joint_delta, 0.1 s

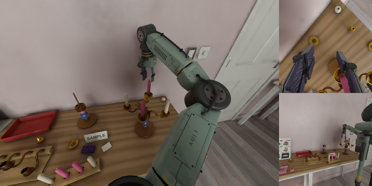R joints 60 110 -68 79 96 -111 70, 756 -195 285, 12 -13 -98, -75 -66 0, 47. Torso joints 577. Base. Camera 241 -19 562, 78 -18 -59, -22 -98 0

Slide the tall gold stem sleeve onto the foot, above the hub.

R553501489484516515432500 B500500500
